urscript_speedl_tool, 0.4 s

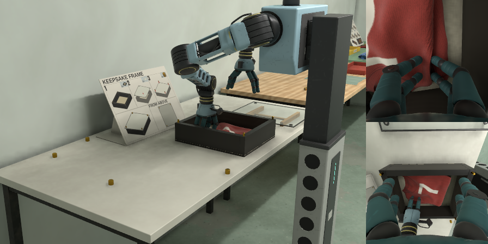R 269 446 1960, -5 100 -7, 82 0 -57, 112, tips 19 -66 131, 19 66 131, -19 66 131, -19 -66 131. L 100 615 1836, 0 100 0, -74 0 -68, 14, tips 19 15 131, 19 -16 131, -19 -16 131, -19 16 131. Base. Camera 1446, 0 30 96, 100 0 0

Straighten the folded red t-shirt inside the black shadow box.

speedl(in_tool([0.000, 0.000, 0.000, 0.00, 0.00, 0.00]), a=5) # right
rq_move(0) # right
set_thumb([0.000, 0.000, 0.000]) # right
set_index([0.000, 0.000, 0.000]) # right
set_middle([0.000, 0.000, 0.000]) # right
set_ring([0.000, 0.000, 0.000]) # right
speedl(in_tool([0.001, 0.002, 0.001, 0.00, 0.00, 0.00]), a=5) # left
rq_move(255) # left
set_thumb([0.000, -0.020, 0.000]) # left
set_index([0.000, 0.019, 0.000]) # left
set_middle([0.000, 0.017, 0.000]) # left
set_ring([0.000, -0.021, 0.000]) # left
set_base([0.000, 0.000, 0.000])
